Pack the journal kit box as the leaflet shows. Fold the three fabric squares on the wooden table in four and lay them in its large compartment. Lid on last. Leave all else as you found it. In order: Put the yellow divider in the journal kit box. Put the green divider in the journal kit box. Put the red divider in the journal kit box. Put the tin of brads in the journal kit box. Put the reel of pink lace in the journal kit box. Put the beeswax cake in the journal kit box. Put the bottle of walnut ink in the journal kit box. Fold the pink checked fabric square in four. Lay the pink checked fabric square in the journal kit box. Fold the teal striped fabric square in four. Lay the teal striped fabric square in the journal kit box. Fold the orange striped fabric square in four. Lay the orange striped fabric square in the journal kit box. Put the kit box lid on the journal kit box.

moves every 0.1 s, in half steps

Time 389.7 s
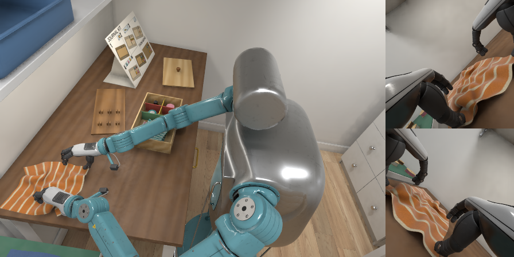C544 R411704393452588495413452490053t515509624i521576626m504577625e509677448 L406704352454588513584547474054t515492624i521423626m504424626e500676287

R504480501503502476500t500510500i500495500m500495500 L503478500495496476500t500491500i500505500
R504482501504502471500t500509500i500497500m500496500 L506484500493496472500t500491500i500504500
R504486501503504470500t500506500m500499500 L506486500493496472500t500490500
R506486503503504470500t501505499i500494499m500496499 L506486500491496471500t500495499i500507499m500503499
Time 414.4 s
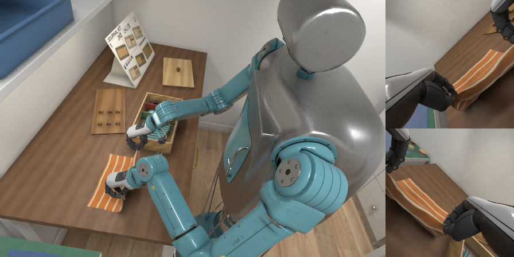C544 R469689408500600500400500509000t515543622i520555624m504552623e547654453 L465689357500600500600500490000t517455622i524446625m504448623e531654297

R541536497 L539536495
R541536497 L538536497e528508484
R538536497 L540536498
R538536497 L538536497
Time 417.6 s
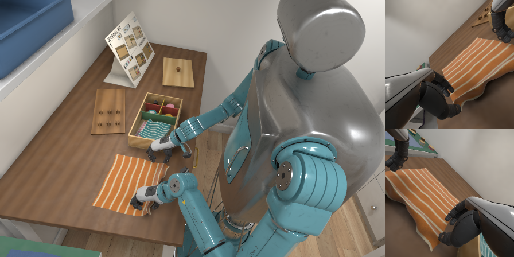C544 R491701406500600500400500509031t515524625i521570625m504570625e566659457 L486701355500600500600500490032t515476624i521430625m504430625e549658289

R493464502 L493464499e480494498
R476468503 L476468503
R462474503 L460474502
R453478504 L452480502
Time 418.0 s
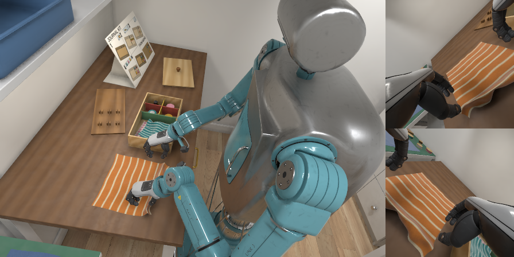C544 R487695407500600500400500509032t515524625i521570625m504570625e562658457 L482695355500600500600500490032t515476624i521430625m504430625e543657290

R449480505 L449482505
R449482505 L451482507
R452484505 L452482505
R459486503 L459486503
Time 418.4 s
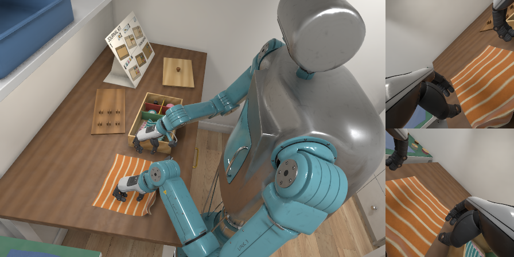C544 R476691408500600500400500509032t515524625i521570625m504570625e554656455 L471691356501600499600499490032t515477624i521430625m504430625e536655294

R469488502 L468488503
R479492502 L477492501
R487496502 L487496499
R494498500 L494498500
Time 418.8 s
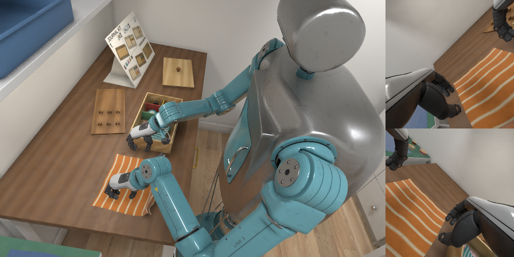C544 R471689408500600500400500509032t515524625i521570625m504570625e550655454 L466689357501600499600499490032t515476624i521430625m504430625e533654296

R497498500
hold
R500500500
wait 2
R503504500 L500504500
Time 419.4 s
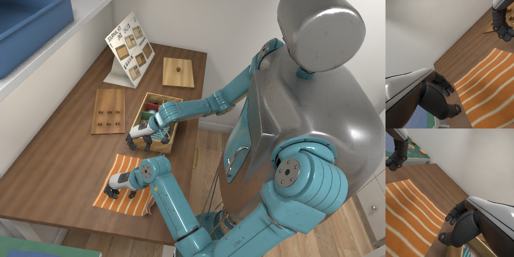C544 R471689408500600500400500509032t515524625i521570625m504570625e550655453 L466689357500600500600500490032t515477624i521430625m504430625e532654296

R503508500500502500500e500498506 L500508500
R504516501 L500516500
R504524501500504500500 L499522499500502500500
R507534501500504500500 L500530497501506501500
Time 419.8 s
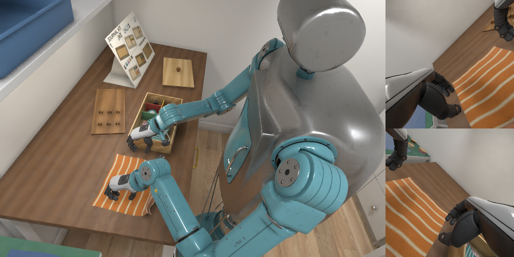C544 R472692408500600500401500511032t515524625i521570625m504570625e551655454 L466692357500600499599500490032t515477624i521430625m504430625e533654296

R508540500500504500500 L500538497501506501500
R510542501500504500500 L501542499501504499500
R507542501500504500500 L500542500501504499500
R504536501 L500536500
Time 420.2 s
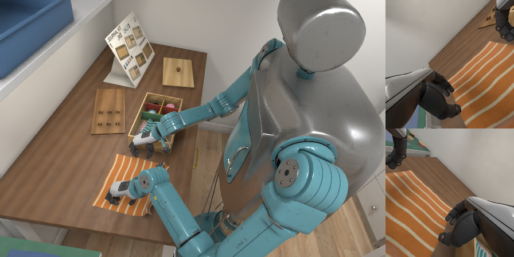C544 R473701409500600500401500514032t515524625i521570625m504570625e554657453 L466701356501600500599499486032t515477624i521430625m504430625e535655295

R503530500 L500528500e503500497
R501520499 L500520500
R500512500 L499512499
hold
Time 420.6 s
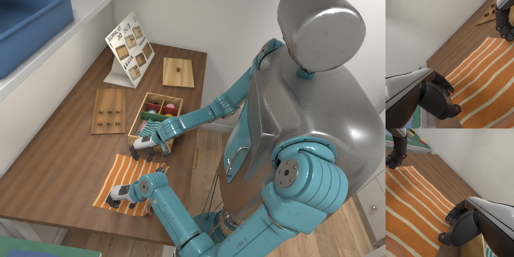C544 R474706409500600500401500514032t515524625i521570625m504570625e555657452 L466705356501600500599499486032t515477624i521430625m504430625e536655295

hold
hold
R500502500 L500502500
L500504500
R500506500500502500500 L501506501499500501500
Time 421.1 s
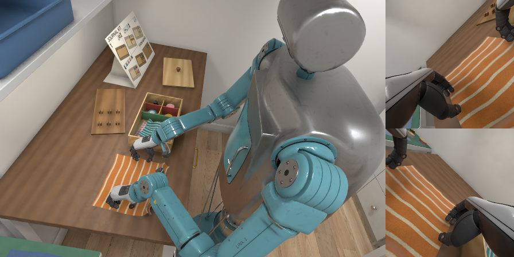C544 R474706409500600500401500514032t515524625i521570625m504570625e555658452 L465706356500600501599500486032t515477624i521430625m504430625e536655295

R500510500 L501510501
R500510500 L500512500
R497510500 L500512500
R497510500 L500510500
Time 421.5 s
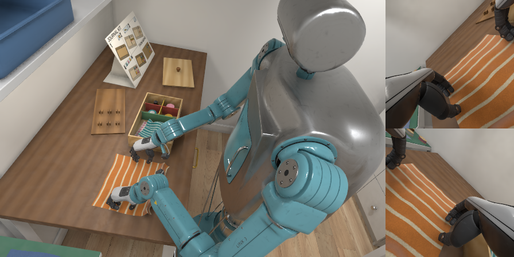C544 R473708409500600500401500515032t515524625i521570625m504570625e555658451 L466708356500600500599500486032t515477624i521430625m504430625e536656296

R500508500 L500508500
R500506500 L500506500
R500502500
hold
hold
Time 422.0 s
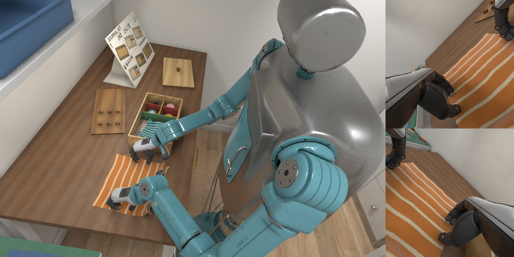C544 R473709409500600500401500515032t515524625i521570625m504570625e555658451 L466709356500600500599500486032t515477624i521430625m504430625e536656296

hold
R500502500
R500506500 L500504500
R500508500 L500508500
R500510500 L500510500
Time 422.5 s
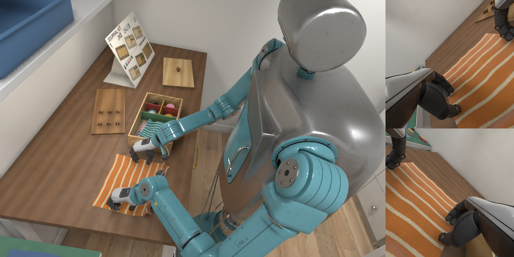C544 R473710409500600500401500515032t515524625i521570625m504570625e555658451 L465710356500600500599500486032t515477624i521430625m504430625e536656296

L500512500
R501510501t501499499
Rt501502500i500499500
Rt501509499i500495499m500498500 L501510499t501491498i500504499m500502499
Rt502517497i500490498m500495499 Lt502482496i500510498m500505499
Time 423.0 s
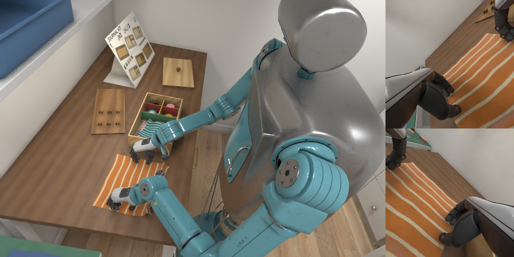C544 R473710408500600500401500515027t515527624i521568625m504569625e555658451 L465710357500600500599500486027t515474624i521432625m504431624e536656296

Rt503524493i500486496m500493498 L501508499t503474492i500516496m500508498
Rt502522492i499487496m500492498 L501508499t502480493m500507498
Rt501512496 Lt501487496i499509498m500506499
R503506500t500503499i500497499 L503506500t500496499i499504499
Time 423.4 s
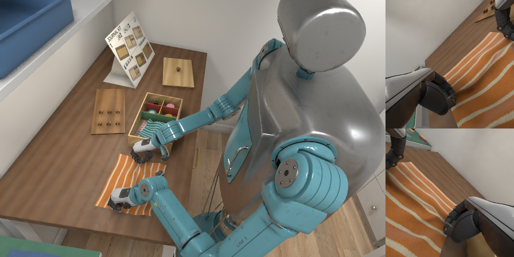C544 R473710409500600500401500515000t516545619i520558622m504561623e555658451 L465710357500600500599501486000t517456619i521443623m504440622e537656296

R500508500t500500501i500498500m500500501 L501508499t500498501i500503500m500502501
Rt500496502i500500501 L501510499t500501501i500502500m500500501
R503510500t499494503i500502502m500502502 Lt499504503i500500501m500499502
Ri500502502m500502502 L501512499m500499501
Rt500496502 Lt499506502i500498501m500498501
Rt500501500i501500500m500500501 Lt499508502i501496502m500498502
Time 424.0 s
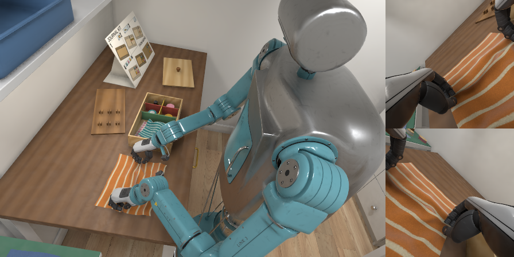C544 R473710409499600500401499515004t516540622i520557624m504561624e555658451 L465710357499600501599501486001t516459622i520443623m504441623e537656297

Rt501507498i500496499m500498500 L503510497t500503502
R501510501 Lt500497500i500499501m500499501
Rm500498500 Lt501493498i500502499m500501500
Rt501510496i500493498m500497499 Lt501488496i500506498m500503499
